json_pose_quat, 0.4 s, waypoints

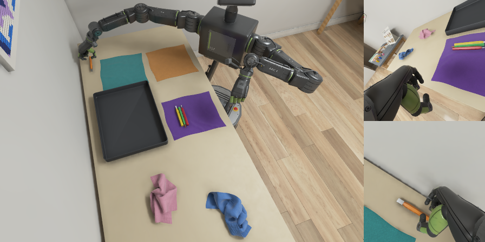R 478 -735 821, 0 1 -100, 72 -70 -1, 14, tips 17 27 106, 17 67 108, 6 43 74, -10 40 66, -21 39 60. L 369 213 906, 1 -1 -100, -99 -13 0, 17, tips 17 -24 106, 17 -69 108, 7 -44 74, -10 -40 66, -22 -39 59. Base. Camera 1107 337 1835, -45 -26 -85, -51 86 0
{"right": {"position": [0.478, -0.735, 0.821], "rotation": [0.004, -0.921, -0.389, 0.000], "gripper": 0.014, "thumb": [0.017, 0.027, 0.106], "index": [0.017, 0.067, 0.108], "middle": [0.006, 0.043, 0.074], "ring": [-0.010, 0.040, 0.066], "little": [-0.021, 0.039, 0.060]}, "left": {"position": [0.369, 0.213, 0.906], "rotation": [0.001, 0.752, -0.660, 0.005], "gripper": 0.017, "thumb": [0.017, -0.024, 0.106], "index": [0.017, -0.069, 0.108], "middle": [0.007, -0.044, 0.074], "ring": [-0.010, -0.040, 0.066], "little": [-0.022, -0.039, 0.059]}, "base": [0.000, 0.000, 0.000]}

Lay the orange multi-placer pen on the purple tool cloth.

{"right": {"position": [0.477, -0.736, 0.771], "rotation": [0.006, -0.918, -0.397, 0.000], "thumb": [0.017, 0.026, 0.106], "middle": [0.007, 0.043, 0.074]}, "left": {"position": [0.368, 0.213, 0.906], "rotation": [0.002, 0.752, -0.660, 0.005], "thumb": [0.017, -0.025, 0.106], "index": [0.017, -0.070, 0.108], "little": [-0.021, -0.039, 0.059]}}
